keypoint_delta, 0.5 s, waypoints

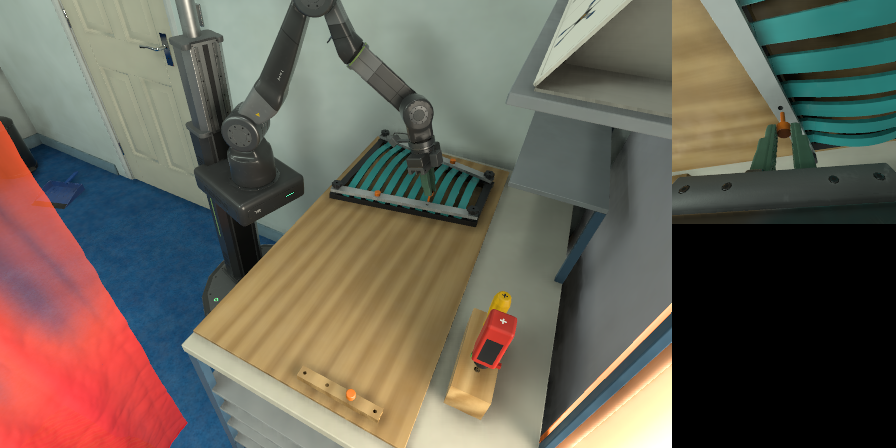R 269 648 866, 28 94 -21, 59 0 81, 15. Base. Camera 745, 1 67 74, 100 -1 0

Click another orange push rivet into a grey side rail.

R498500498509500512491500488 B500500499
